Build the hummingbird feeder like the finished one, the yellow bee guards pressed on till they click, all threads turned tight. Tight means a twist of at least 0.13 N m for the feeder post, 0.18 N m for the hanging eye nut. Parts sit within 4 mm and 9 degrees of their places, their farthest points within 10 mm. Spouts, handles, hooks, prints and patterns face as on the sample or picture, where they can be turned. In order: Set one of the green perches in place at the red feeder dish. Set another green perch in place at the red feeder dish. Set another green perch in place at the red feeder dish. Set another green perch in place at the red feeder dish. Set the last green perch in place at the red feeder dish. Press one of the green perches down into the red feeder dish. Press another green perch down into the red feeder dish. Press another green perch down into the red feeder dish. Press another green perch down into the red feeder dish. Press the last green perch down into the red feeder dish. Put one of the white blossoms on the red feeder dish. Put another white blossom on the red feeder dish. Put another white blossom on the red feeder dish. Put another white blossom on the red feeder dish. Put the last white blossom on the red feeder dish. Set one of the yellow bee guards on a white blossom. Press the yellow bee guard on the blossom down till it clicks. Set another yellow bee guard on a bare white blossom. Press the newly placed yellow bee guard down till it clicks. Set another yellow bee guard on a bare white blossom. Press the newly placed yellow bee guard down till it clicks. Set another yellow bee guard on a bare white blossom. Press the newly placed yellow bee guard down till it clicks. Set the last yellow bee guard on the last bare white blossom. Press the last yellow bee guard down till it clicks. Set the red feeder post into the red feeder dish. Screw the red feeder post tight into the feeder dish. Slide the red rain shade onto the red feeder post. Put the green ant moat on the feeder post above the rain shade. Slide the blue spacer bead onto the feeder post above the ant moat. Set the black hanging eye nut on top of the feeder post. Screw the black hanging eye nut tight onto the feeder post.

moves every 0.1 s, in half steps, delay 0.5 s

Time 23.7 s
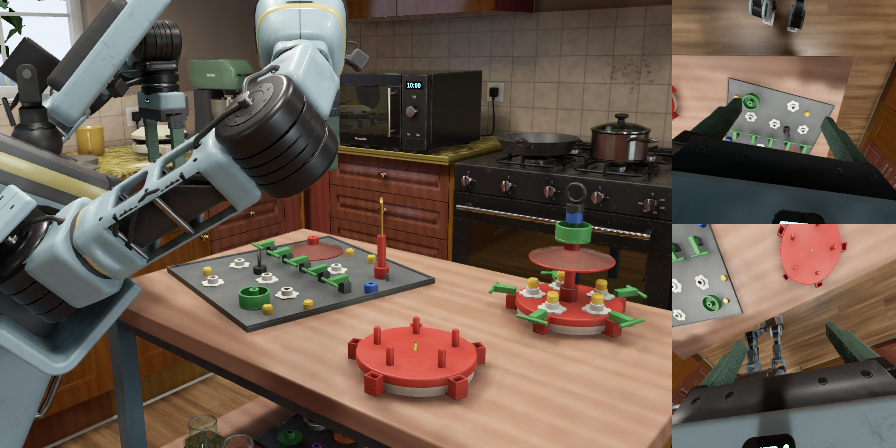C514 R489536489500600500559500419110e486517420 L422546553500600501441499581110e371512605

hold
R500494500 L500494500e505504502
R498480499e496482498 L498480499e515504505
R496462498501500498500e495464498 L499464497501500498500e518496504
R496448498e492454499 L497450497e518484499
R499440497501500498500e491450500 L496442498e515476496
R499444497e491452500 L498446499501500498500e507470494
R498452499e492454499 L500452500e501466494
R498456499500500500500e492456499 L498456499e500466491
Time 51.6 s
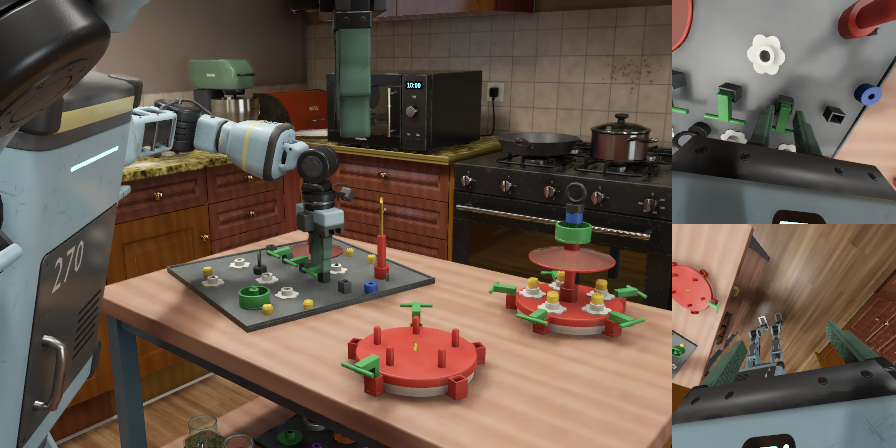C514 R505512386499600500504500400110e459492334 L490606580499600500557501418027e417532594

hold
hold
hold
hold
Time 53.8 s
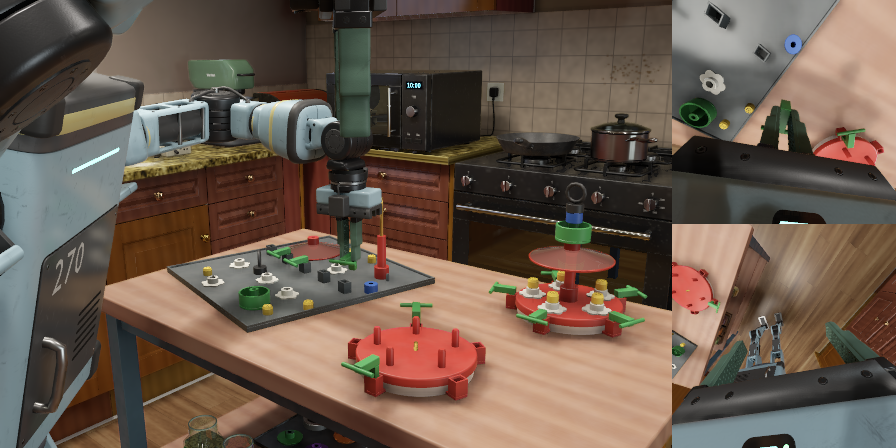C514 R505511386500600500504500400110e460493334 L506589543500600499588499452012e442527585

L544500399496464500500e562498424
L544500401496462498500
L544500401498462499500
L542506400497464501500
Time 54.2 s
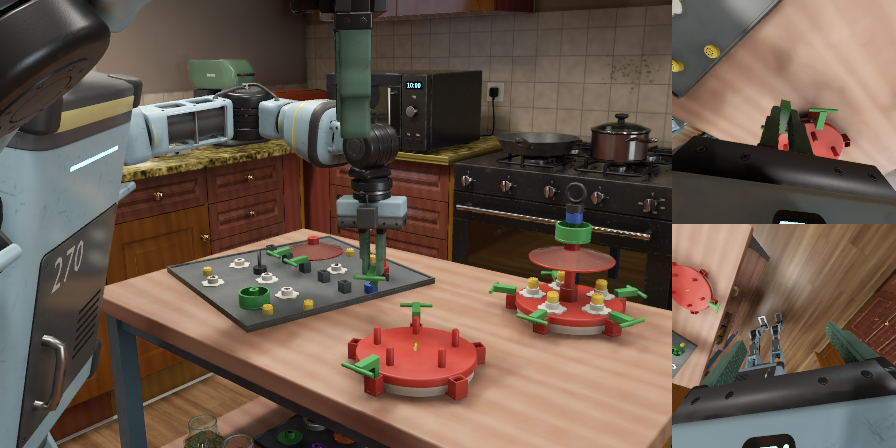C514 R505512386499600500504500400110e459492334 L516589521501600498598499478012e459525573

L544506401497464501500
L544506401498464499500e536504402
L543506403498466499500e529504399
L540504410498468499500e522508400
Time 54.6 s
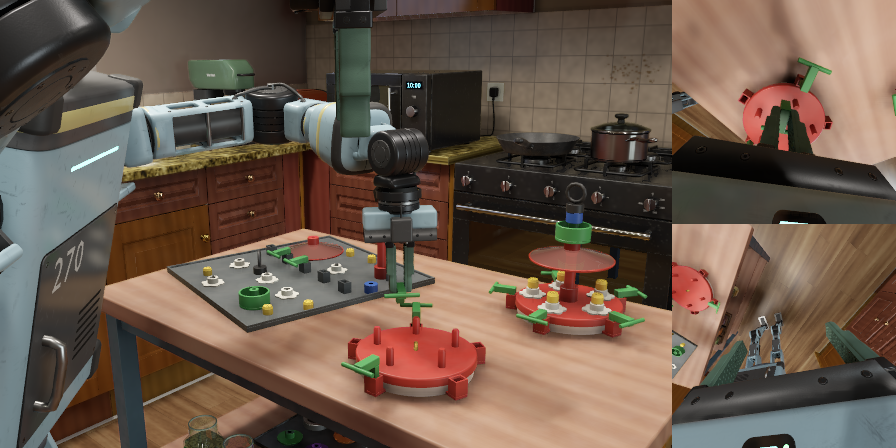C514 R505511386500600500504500400110e459492334 L526589499502600496600499506012e472524556

L530504432498474499500e512508422
L520504454498484499500
L511502481498492499500
L502500495
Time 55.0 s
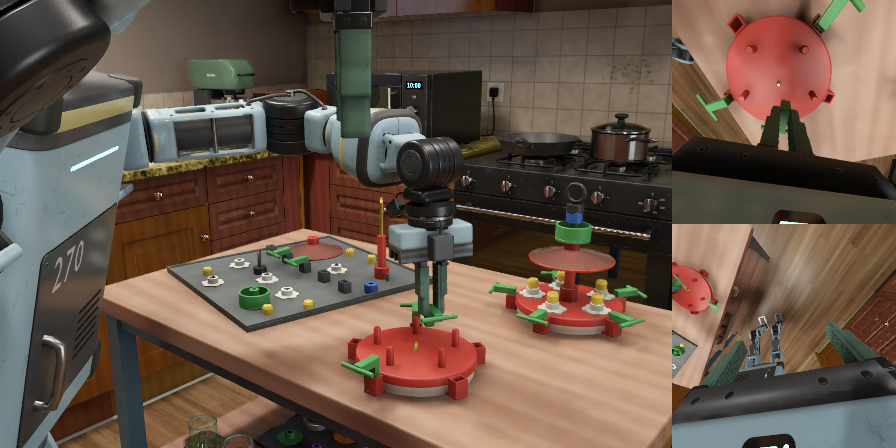C514 R505512386499600500504500400110e459492334 L535590478501600496595500533012e482526536

hold
hold
L501514498
L499530497500502500500
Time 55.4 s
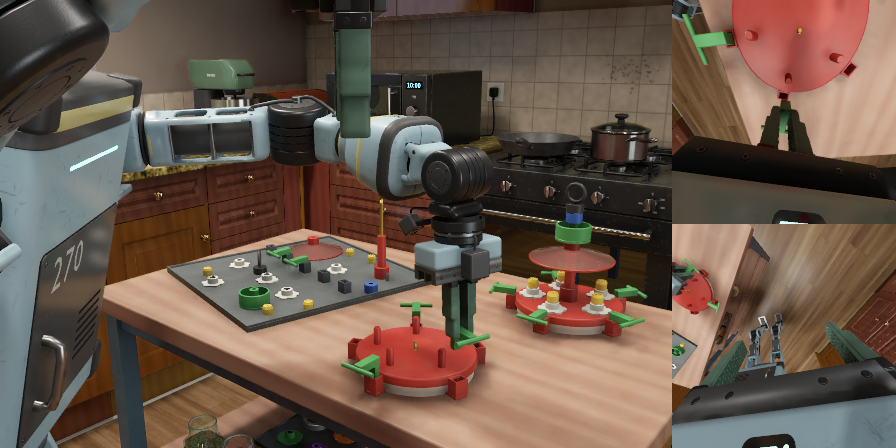C514 R505512386499600500504500400110e459492334 L542591463502600495587500550012e486528518

L499538497
L500532500
L500524500
L500516500
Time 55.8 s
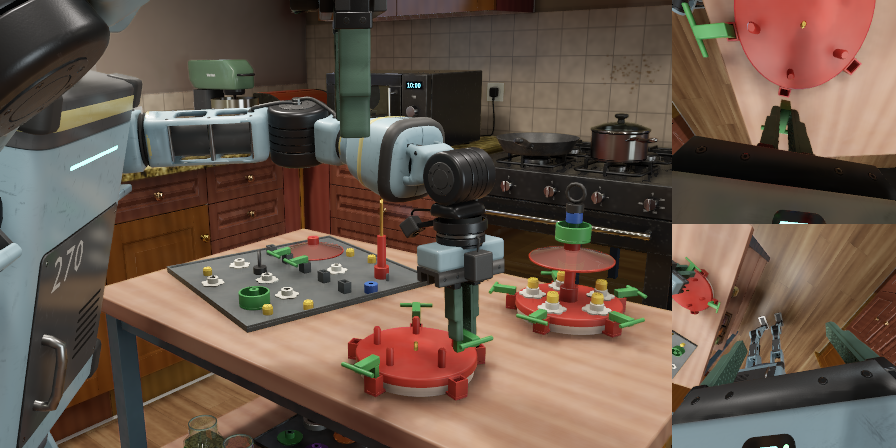C514 R505512386499600500504500400110e459492334 L542591462503600495586500551012e486528518

L500512500
L499514502
L500514500
L500512500
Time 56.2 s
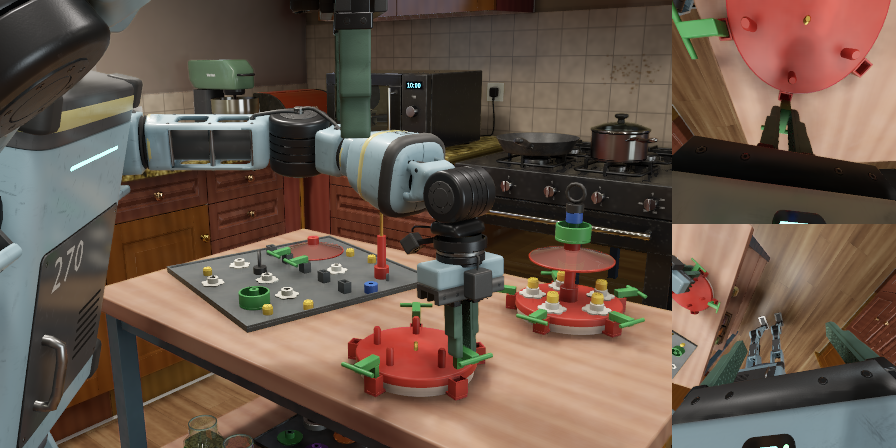C514 R505512386499600500504500400110e459492334 L542598461502600495586501550012e486532517

L500508500
hold
hold
hold
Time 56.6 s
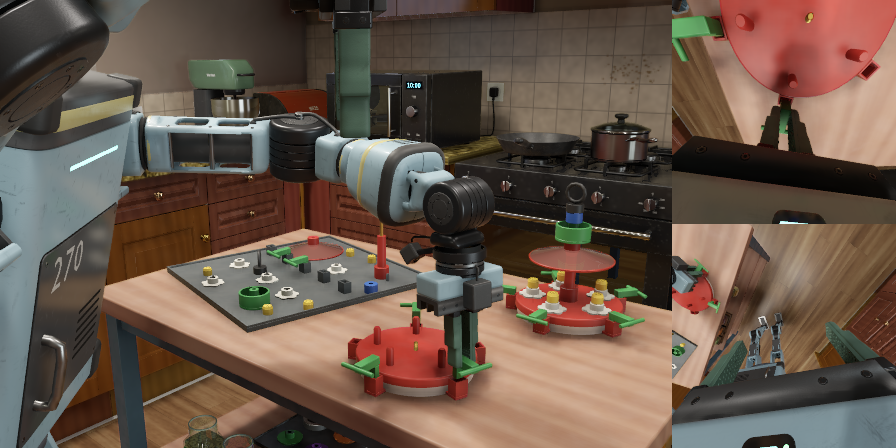C514 R505512386500600500504500400110e459492334 L542601462503600495586500550012e486534517

L500502500500500500510
hold
L500500500
hold
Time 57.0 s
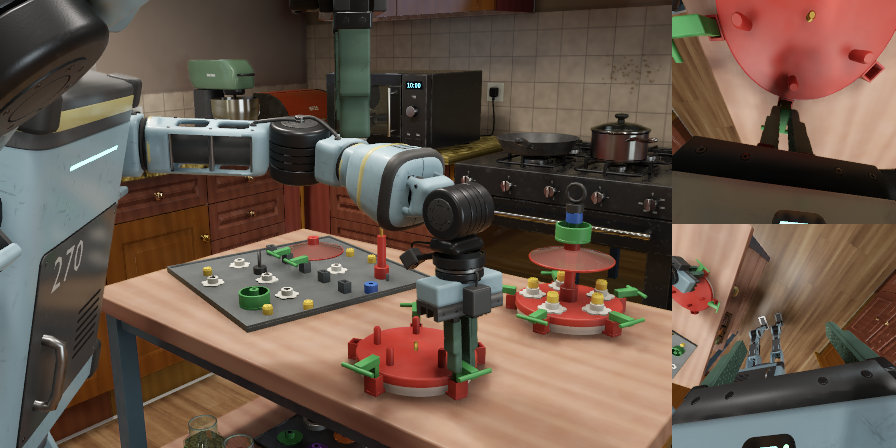C514 R505512386499600500504500400110e459492334 L542603462503600495586500550012e486535516

L500492500
L499480502
L494468513500504500500
L486462531500510500500e497470542
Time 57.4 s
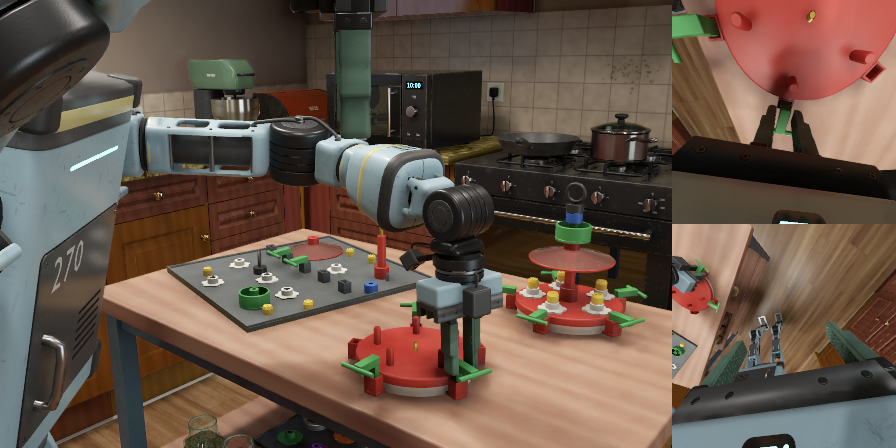C514 R505512386499600500504500400110e459492334 L542603462503600495586500550022e486535516

L474470554500518500500e492470568
L463484578502524501500e484480591
L456498594502528501500e475490601
L455500598502530501500e466492601
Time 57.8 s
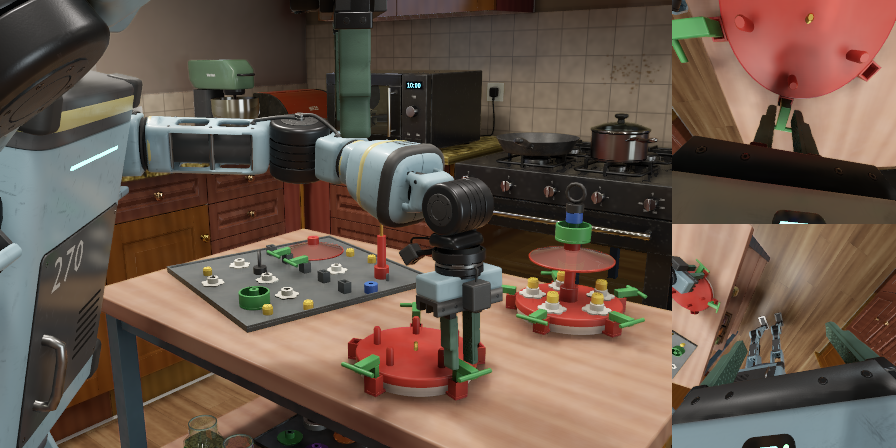C514 R505512386499600500504500400110e459492334 L542600462503600495587500550022e486534517

L455498598503532499500e460492596
L455504598503532499500e458498591
L457504597502532501500e450498587
L455504598502532501500e447498581
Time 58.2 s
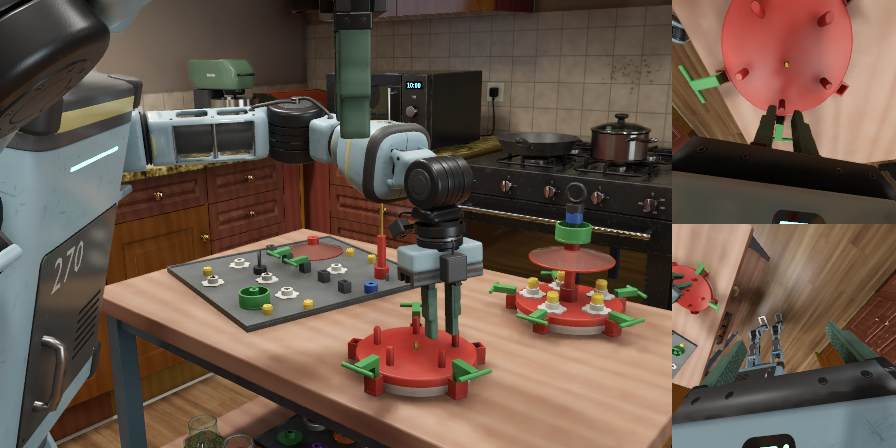C514 R505512386499600500504500400110e459492334 L535595475502600495593500537022e484529531

L455502598503530499505
L455504598502530501500
L455504596502532501500
L455502596502532501500
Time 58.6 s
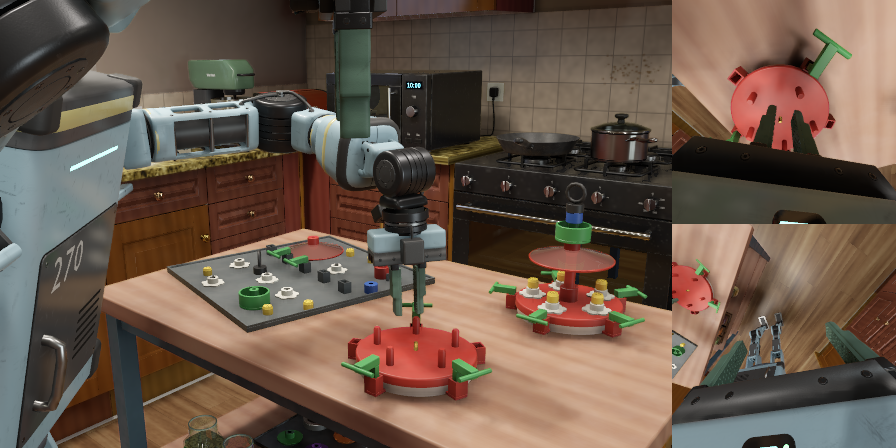C514 R505512386499600500504500400110e459492334 L526595496502600496599498514022e475527552

L455504598502530501500e429498556
L455504598503530499500
L455502596503532499500
L457502597502532501500
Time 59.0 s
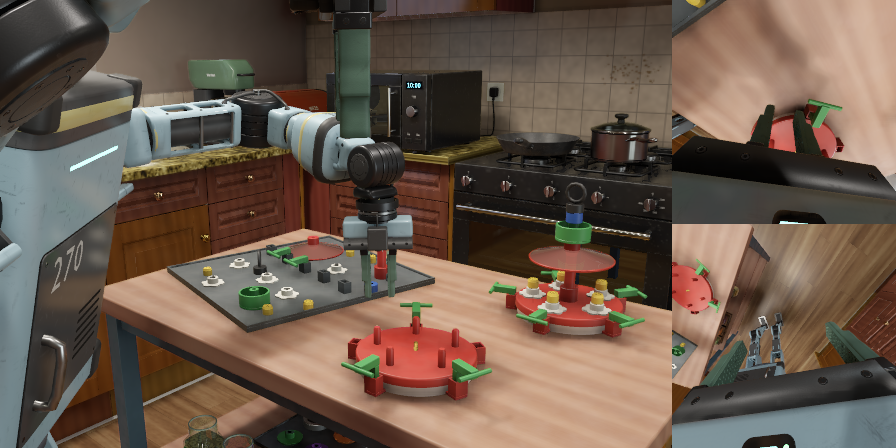C514 R505512386499600500504500400110e459492334 L516596517501600496600498491027e462527570

L456504599502532501500
L455504598504532500500
L455504598504532500500
L455502598502530501500
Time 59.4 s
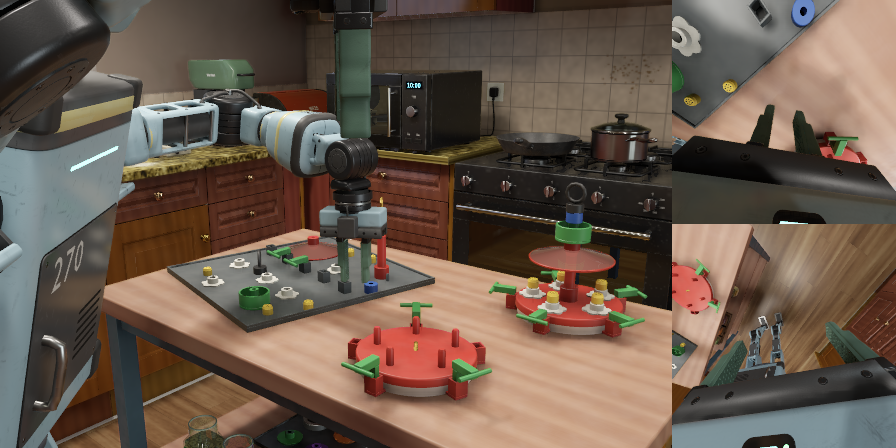C514 R505512386499600500504500400110e459492334 L506596538501600497595498468027e446528583

L455502598502530501500
L457504597502532501500
L457504597502532501500
L457504593502530501500
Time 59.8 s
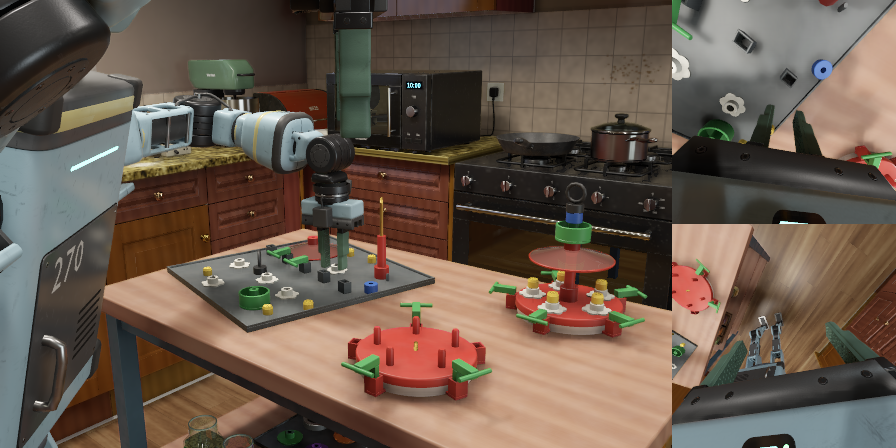C514 R505512386499600500504500400110e459492334 L496597559500600499584499446027e429530591

L463502578502526501500
L476500555502518501500
L486500531502510501500
L494502513
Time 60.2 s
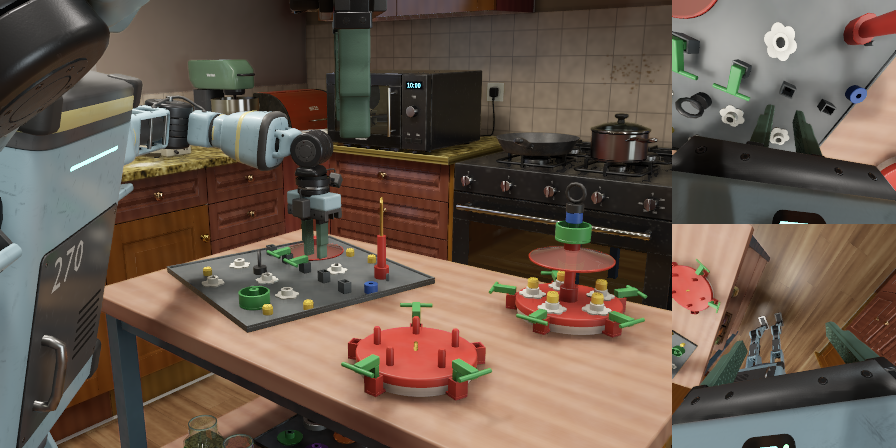C514 R505512386499600500504500400110e459492334 L486598580499600499570500428027e413531594

hold
hold
hold
L501518498
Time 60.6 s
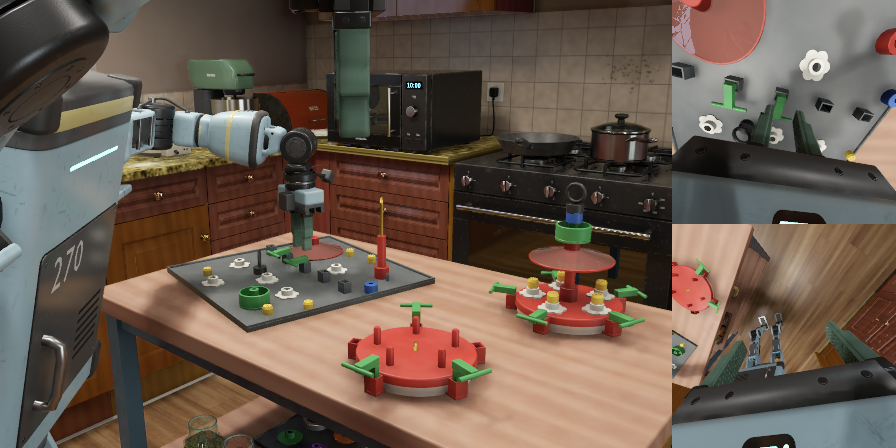C514 R505512386500600500504500400110e459492334 L479598595499600500557500418027e404532595

L500536500
L500534500
L502522501
L502514501
L500510500
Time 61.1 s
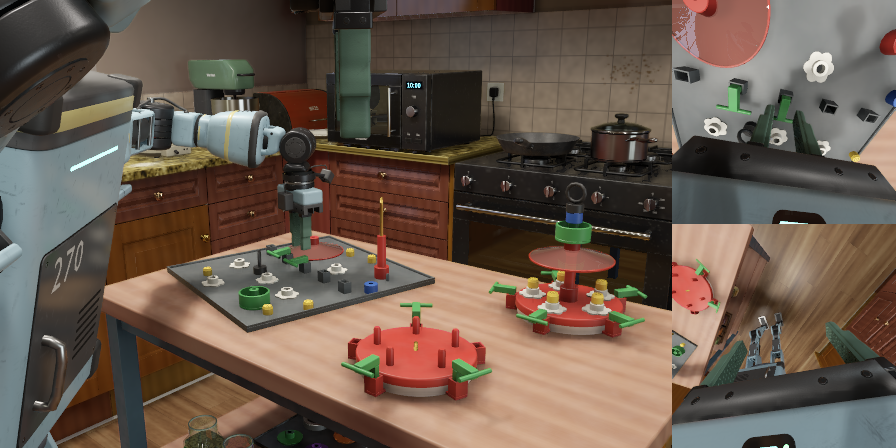C514 R505512386499600500504500400110e459492334 L478598596499600500556501417027e404532595

hold
hold
L500500500501500498473
hold
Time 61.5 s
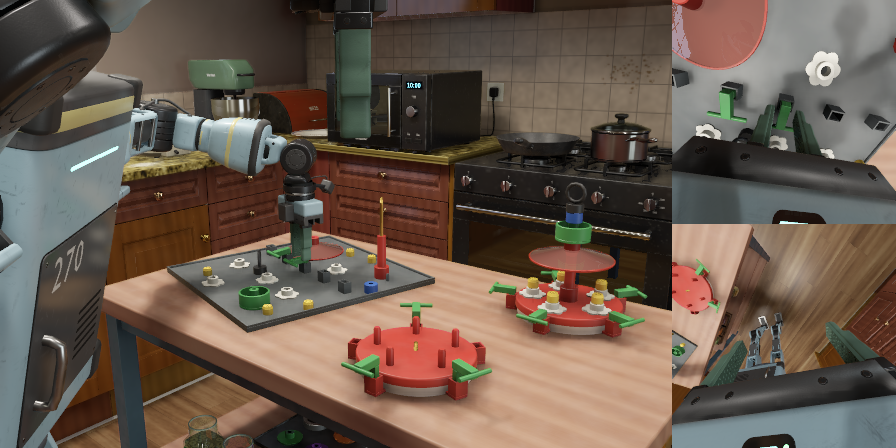C514 R505512386499600500504500400110e459492334 L479605596498600500557501418027e405532595

hold
hold
hold
hold
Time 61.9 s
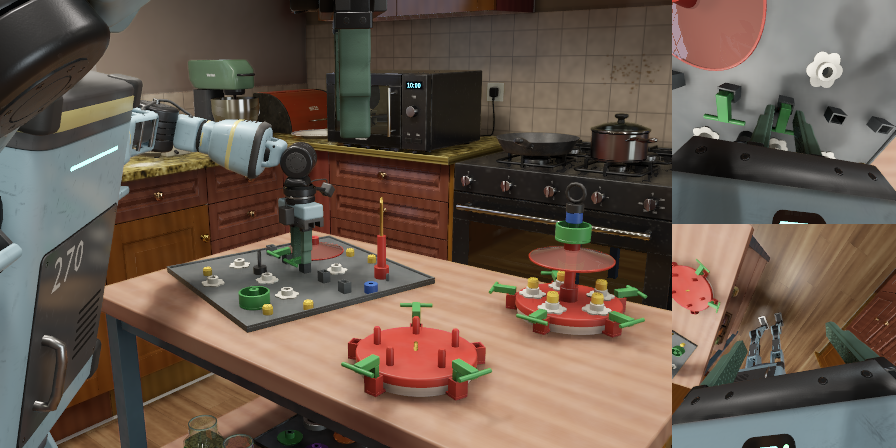C514 R505512386499600500504500400110e459492334 L479606596499600500556501417027e405532595

L500486500
L500470500
L501446498
L503432493500504500500
L508440471499510502500
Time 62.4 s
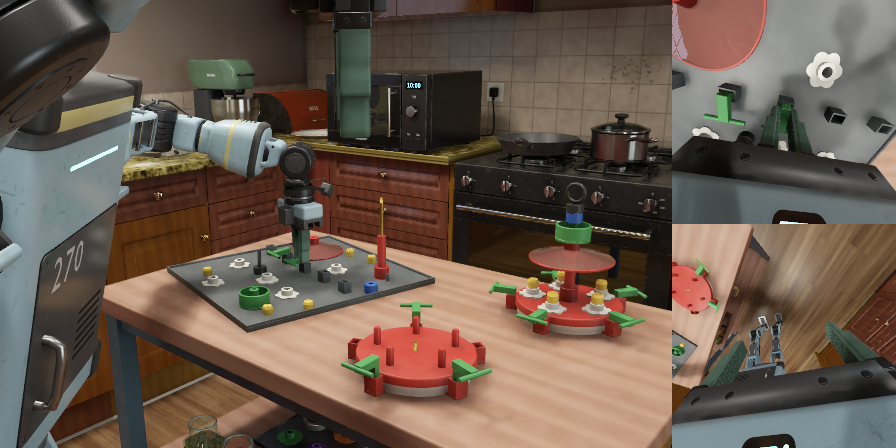C514 R505512386499600500504500400110e459492334 L479606596499600501557501418012e405532595

L513458447499514502500
L519478421501522503500
L525492404501528503500
L526502396499530502500
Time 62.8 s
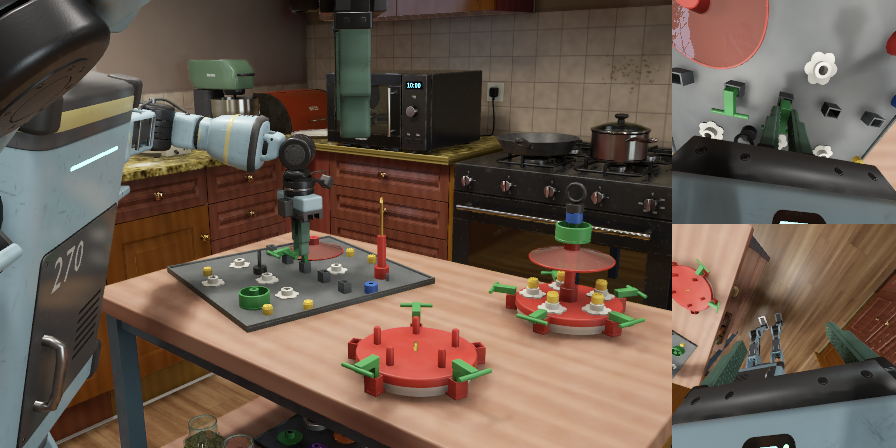C514 R505512386499600500504500400110e459492334 L479600596499600501556501417012e404532595

L527502394499530502500e560490494
L524502395499530502500e567486488
L526500396499530502500e573484484
L524504395498530504500
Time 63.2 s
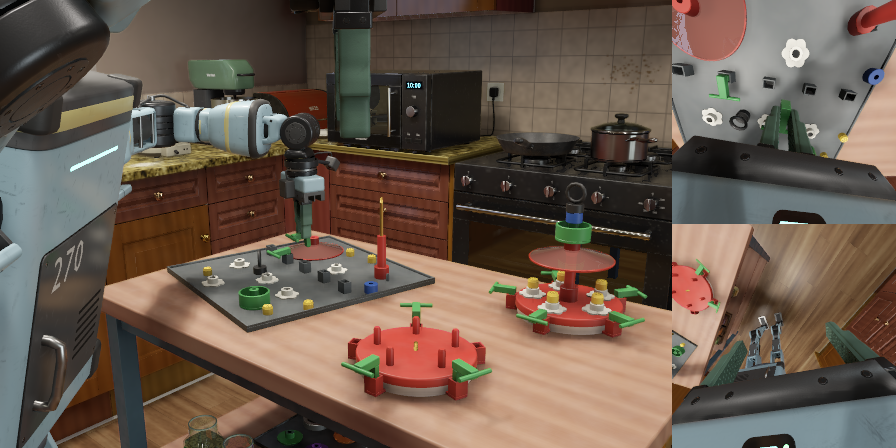C514 R505512386499600500504500400110e459492334 L481590585499600501547501412012e406531595

L526502396499532502500
L526500396499530502500
L524502395499530502500
L524500395498530504500e587488451
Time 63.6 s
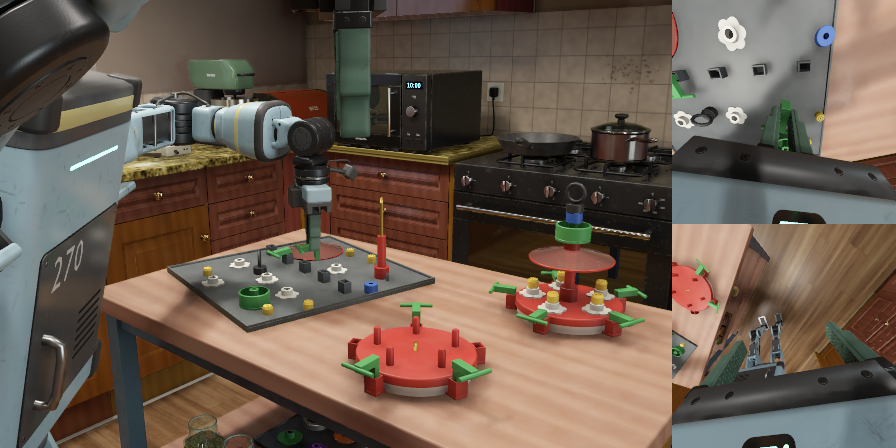C514 R505511386500600500504500400110e459492334 L487590563498600502526503403012e419529593

L526502396498530504500e586488444
L526500396499530502500e585492437
L524502395499530502500e580496433
L526502398499530502500e573498429
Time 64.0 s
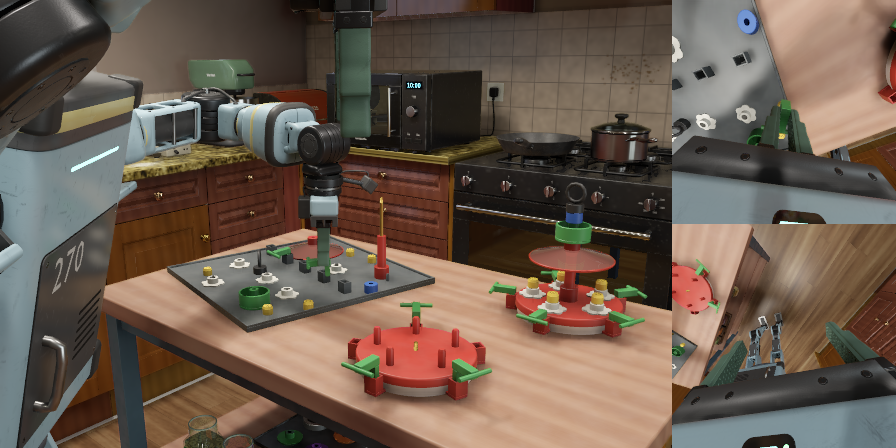C514 R505511386500600500504500400110e459492334 L493590540496600503503503400012e437527588

L524500406499528502500e564498430
L518500429499520502500
L512502453497514501500
L507498479
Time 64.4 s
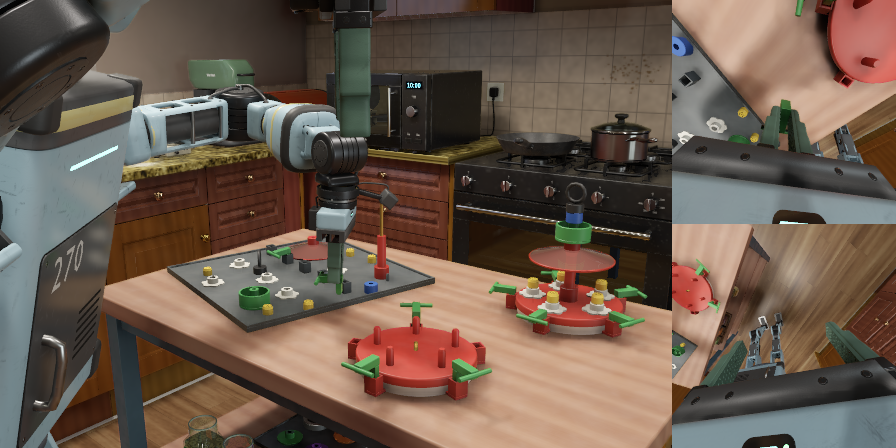C514 R505512386499600500504500400110e459492334 L499591518494600503481502402012e455525576

hold
hold
L500502500
hold
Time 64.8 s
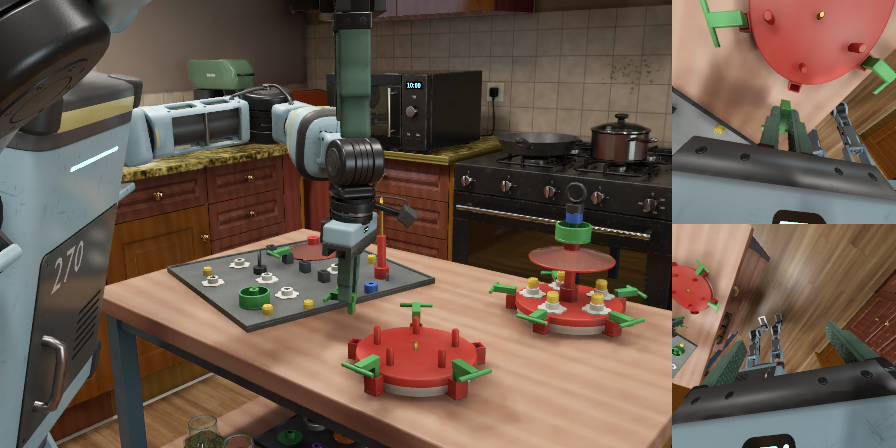C514 R505512386499600500504500400110e460493334 L504591498493600505462502408012e469525561

hold
L500514500
L500528500501502498500
L500536500
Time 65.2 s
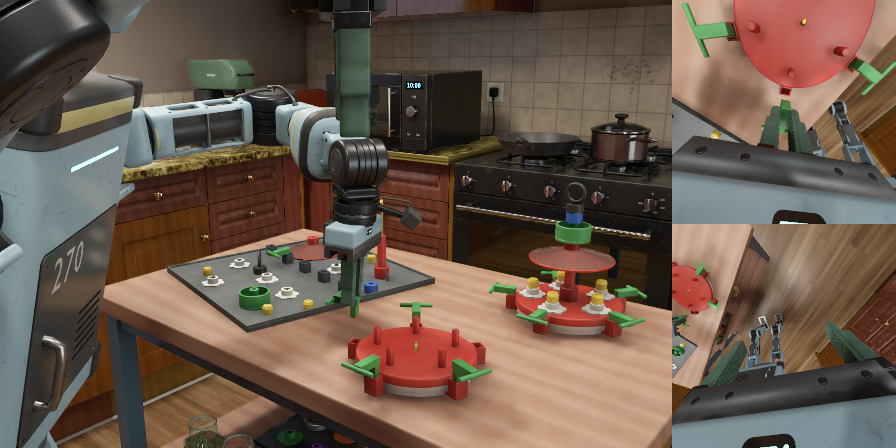C514 R505512386500600500504500400110e459492334 L505591496493600503459500409012e471525559

L500532500
L500526500
L500518500
L500514500
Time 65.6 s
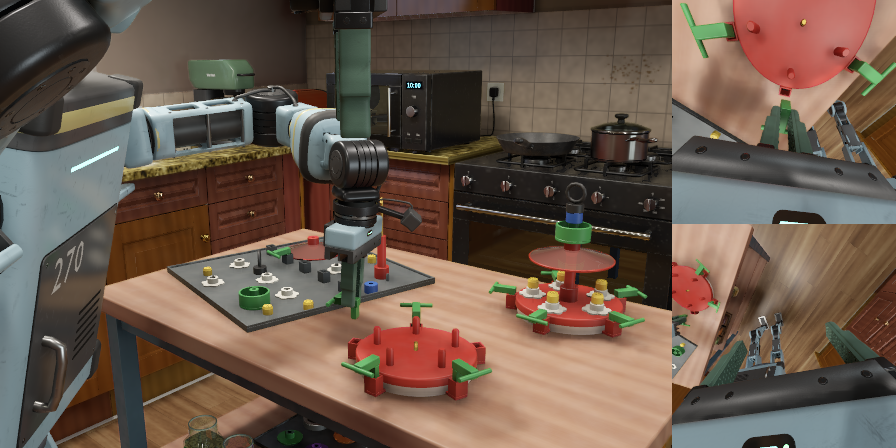C514 R505512386500600500504500400110e459492334 L505592495493600503459500409012e471526559

L500512500
L500512500
L500512500
hold
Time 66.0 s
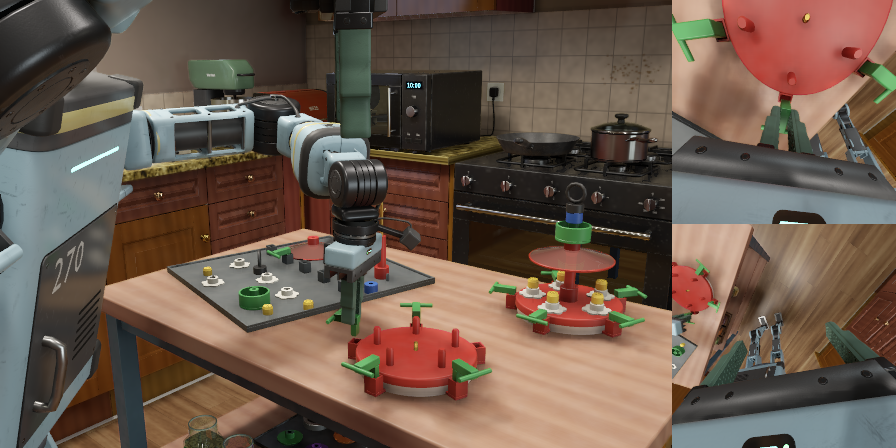C514 R505512386499600500504500400110e459492334 L505599495494600504458501409012e471529559

hold
L500504500
hold
L500504500500500500510
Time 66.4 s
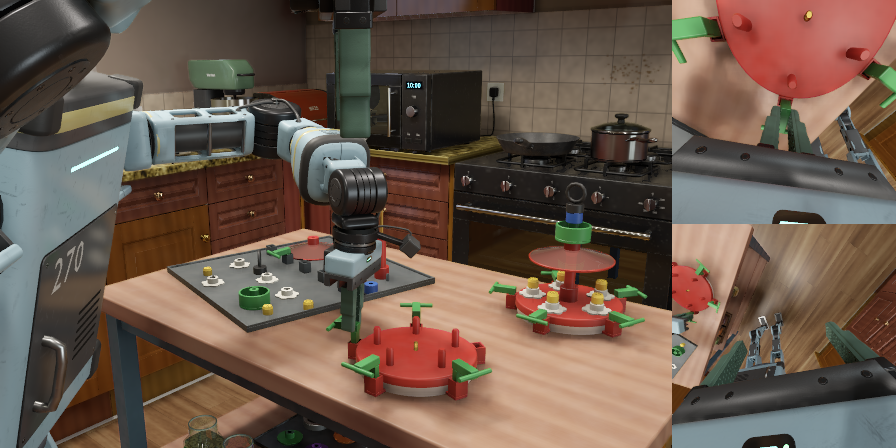C514 R505512386499600500504500400110e459492334 L505602495494600504458501409012e471531559

hold
hold
hold
L500496500
L500486500e500486500
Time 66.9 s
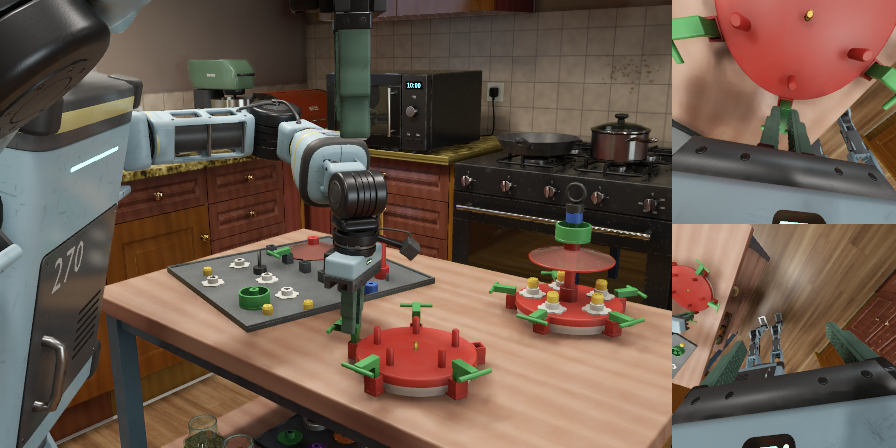C514 R505512386499600500504500400110e459492334 L505602495494600504458501409013e472531559

L499472502500498500500
L496460514500496500500
L490456533500492500500
L480468559500486500500
L474488583501480498500
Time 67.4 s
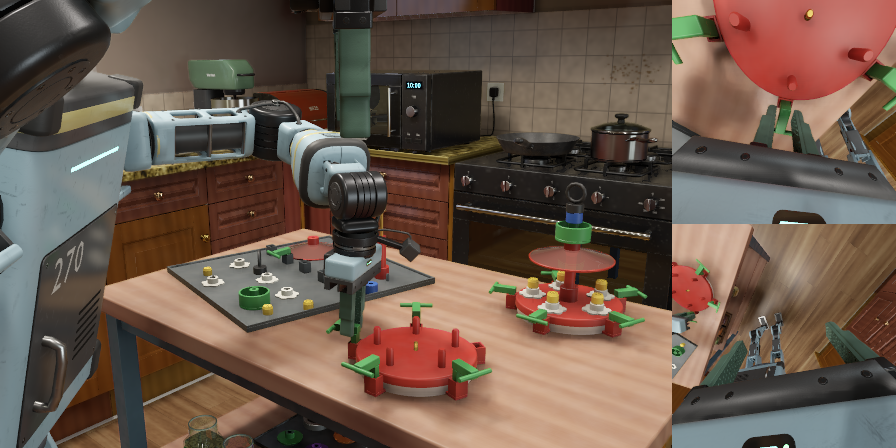C514 R505512386499600500504500400110e459492334 L505603495494600504458501409022e472531558

L471500596501476498500e428498573
L468504602501474498500e421498570
L468504602501474498500e416502566
L468506602500474500505e415508559
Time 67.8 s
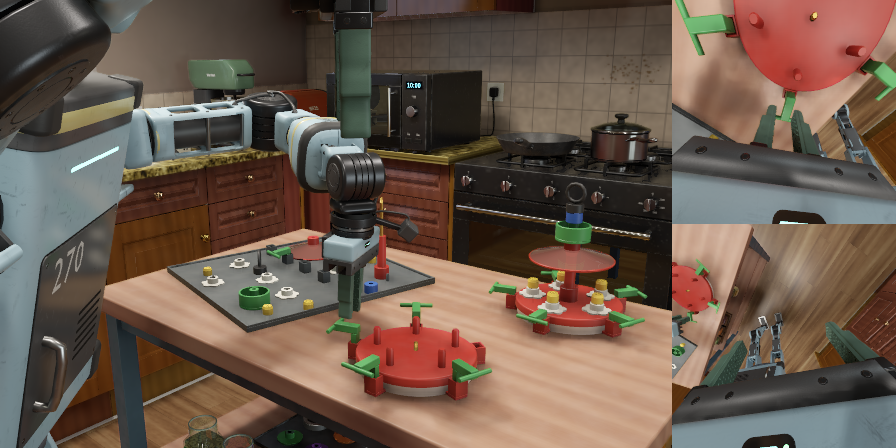C514 R505512386499600500504500400110e459492334 L504595499494600504461501408022e469527562

L470506603500474500500e414508552
L470506603501474498500
L468506602501474498500
L470502603501474498500
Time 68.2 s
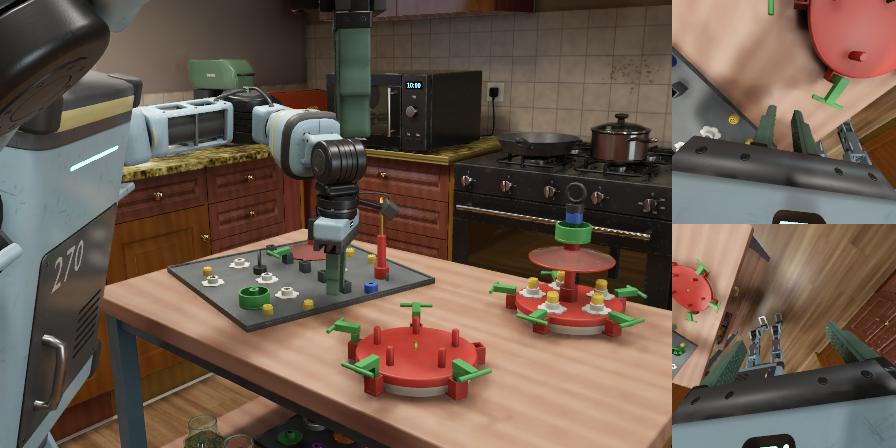C514 R505511386500600500504500400110e459492334 L498594518495600503477502403022e454526577

L470504603501474498500
L468506602501474498500
L467506604501474498500
L469504604501474498500
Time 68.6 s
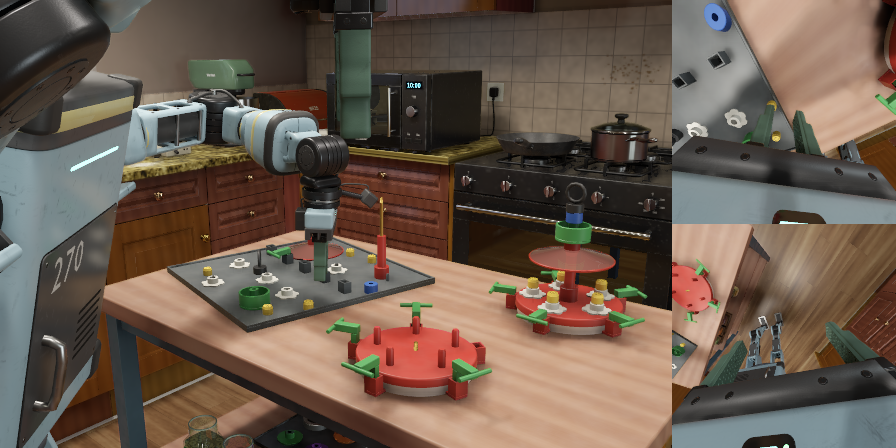C514 R505512386499600500504500400110e459492334 L491595540496600502497502400027e435528588

L470504603501476498500
L468506602500476500500
L468506602500474500500
L470504603501474498500
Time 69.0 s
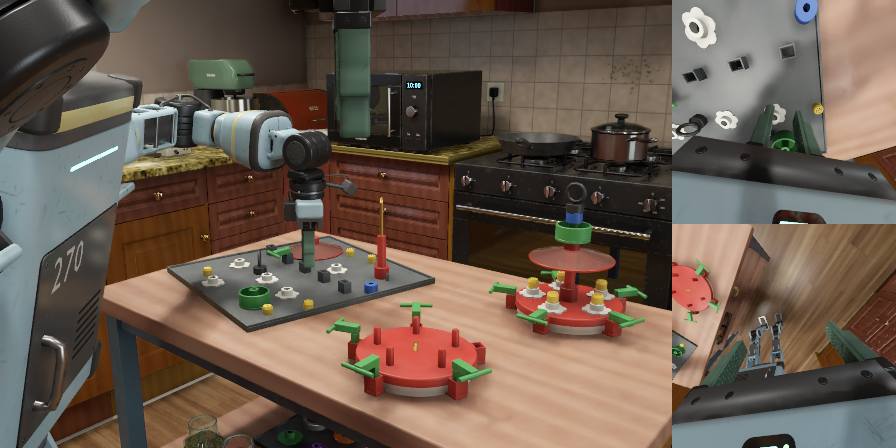C514 R505512386499600500504500400110e459492334 L483596562497600501517502401027e417531594

Re501500498 L472504599501474498500e466510498
L472504593501476498500
L479502572501482498500
L484504546502490501500
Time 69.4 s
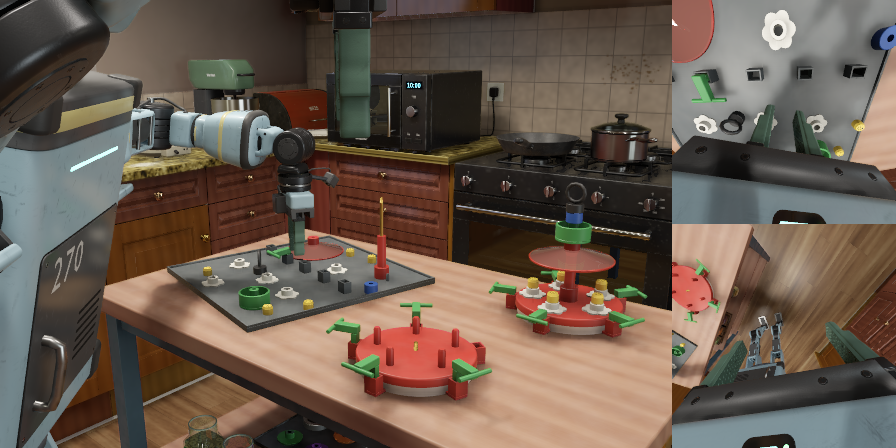C514 R505512386499600500504500400110e459492334 L476597584498600500535501406027e403532595

L493502521502496501500
L499500506500498500500
hold
hold
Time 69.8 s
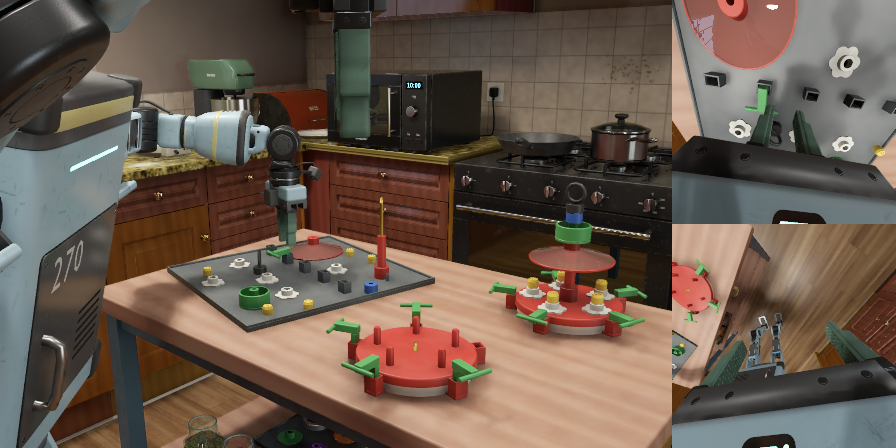C514 R505512386500600500504500400110e459492334 L470598605499600499552500415027e395533595

L500518500
L500536500
L498536499
L500524500
